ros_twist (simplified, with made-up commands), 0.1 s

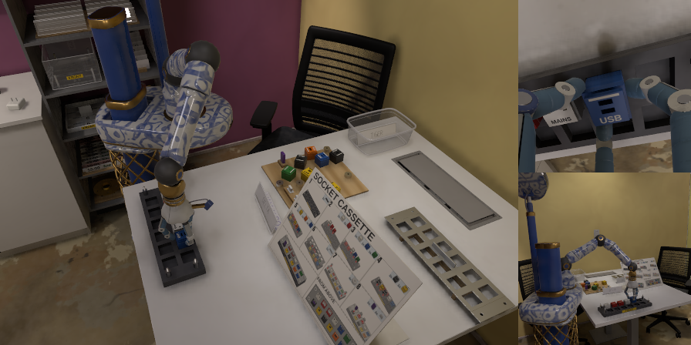R 198 -491 58, 1 1 -100, -21 -98 -1, 42, tips 0 -30 147, 25 14 146, -25 14 146. Base. Camera 578 -1227 962, -15 75 -64, 98 18 -2

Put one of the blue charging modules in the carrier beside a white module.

twist: {linear: {x: -0.001, y: 0.002, z: -0.024}, angular: {x: 0.00, y: 0.00, z: 0.00}}
gripper: {position: 0.028}
thumb: {thumb_x: 0.000, thumb_y: 0.000, thumb_z: 0.000}
index: {index_x: 0.000, index_y: 0.000, index_z: 0.000}
middle: {middle_x: 0.000, middle_y: 0.000, middle_z: 0.000}
cmd_vel: {linear: {x: 0.000, y: 0.000}, angular: {z: 0.00}}
